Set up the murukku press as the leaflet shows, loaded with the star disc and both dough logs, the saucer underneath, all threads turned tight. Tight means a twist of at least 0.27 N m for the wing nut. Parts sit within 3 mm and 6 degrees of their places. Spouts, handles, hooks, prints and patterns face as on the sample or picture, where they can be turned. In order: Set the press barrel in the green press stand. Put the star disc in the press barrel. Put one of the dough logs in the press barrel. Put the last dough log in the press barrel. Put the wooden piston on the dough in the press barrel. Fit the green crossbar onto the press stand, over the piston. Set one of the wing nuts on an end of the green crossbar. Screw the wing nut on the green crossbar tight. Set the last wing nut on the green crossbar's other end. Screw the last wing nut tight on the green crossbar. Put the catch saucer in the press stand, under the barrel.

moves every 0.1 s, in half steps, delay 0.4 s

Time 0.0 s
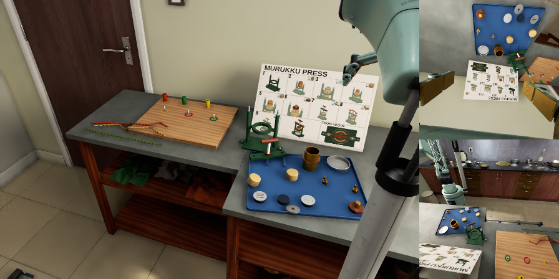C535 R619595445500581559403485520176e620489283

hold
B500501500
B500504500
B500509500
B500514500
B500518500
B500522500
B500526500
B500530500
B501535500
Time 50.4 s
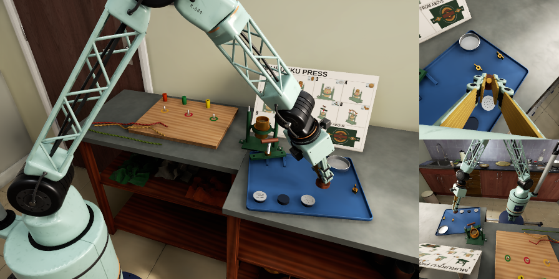C535 R592673449544587522543501410017e473515422

R450466595503480503500
R450466595503480501500
R450466597501480502500
R450466595503480501500
R450466595503480501500
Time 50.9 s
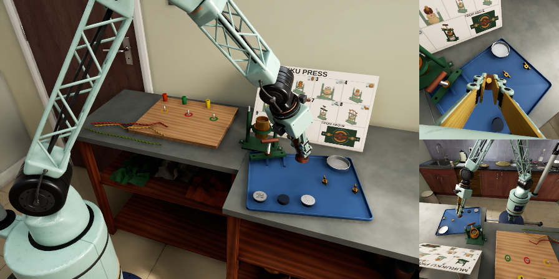C535 R579664474540587529557501418017e463509431

R450466595502480499500
R450466597502480499500
R450470595502480499500
R451476592503480501500
R458490582503482501500
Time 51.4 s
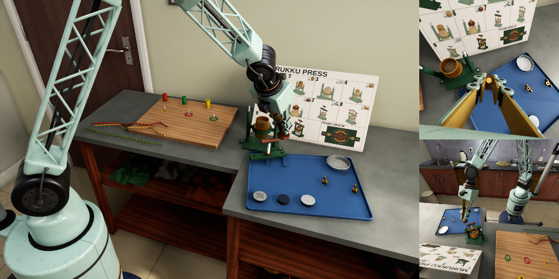C535 R566655499535587534570500429017e453505439

R467502564504486499500
R479512543504490499500
R487516523
R497516509
R499510503503498501500
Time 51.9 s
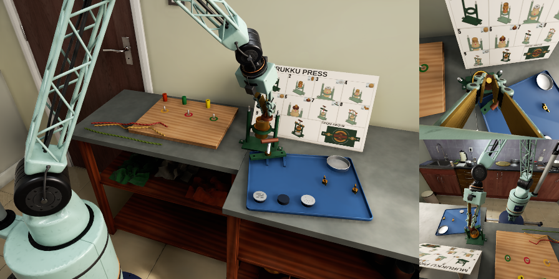C535 R555651521530587539580499440017e447503446

R500504500
hold
hold
R502508499
R502518499498500501500
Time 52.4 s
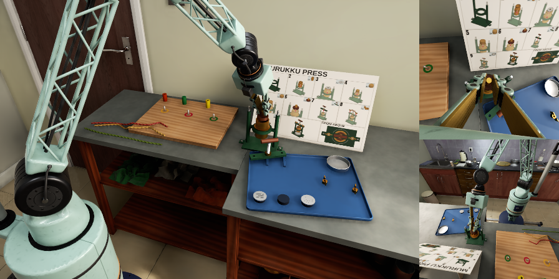C535 R553654524529586541582500442017e449505448

R502524499
R501520497
R501516497
R501512497
hold
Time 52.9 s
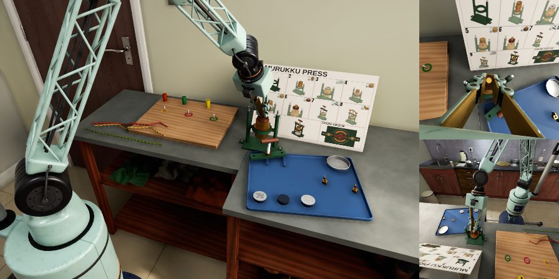C535 R553657524529587541582500443017e450505449

R500502500
hold
hold
hold
R500500500500500500510
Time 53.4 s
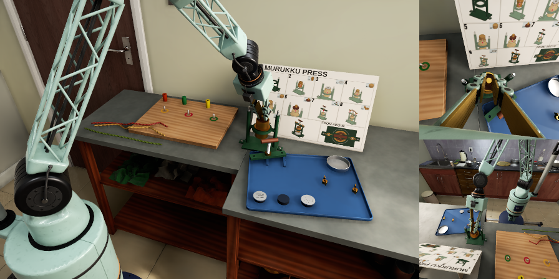C535 R554660524529587541582500442017e452507449

R500500500500500500508
hold
hold
hold
hold
hold
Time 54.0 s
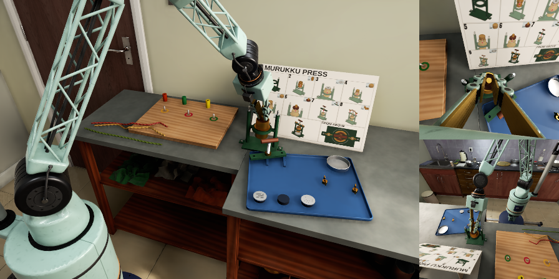C535 R554660524529587541582500442026e452507450

hold
hold
R498488494
R497474484500496500500
R500462462499480503500
R505466446495464504540
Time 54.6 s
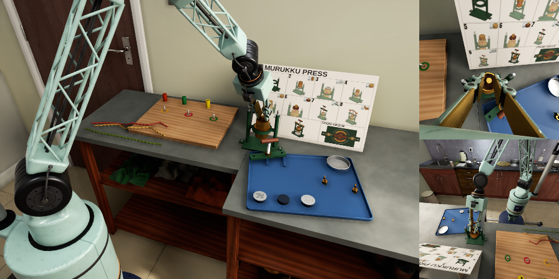C535 R554660524529587541582500442025e452507450

R512486437496452506540
R513510439497444505540
R520532440503442503540
R519540443509442501540
R516540453511452501532
